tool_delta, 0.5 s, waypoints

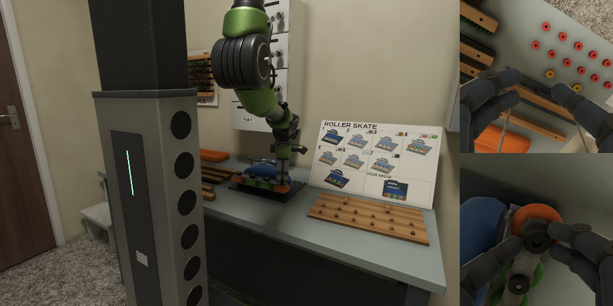R 186 340 874, 0 100 0, -19 0 -98, 23, tips 0 -21 145, 12 19 146, -12 19 146. L -422 148 1176, 0 100 0, -98 0 20, 28, tips 0 23 146, 12 -22 146, -12 -22 146. Base. Camera 426, -1 26 97, 100 3 0

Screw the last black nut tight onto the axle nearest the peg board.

R500500498499500450502t500500500i500501500m500502500 L500500500500500500501t500500500i500500500m500500500 B500500500
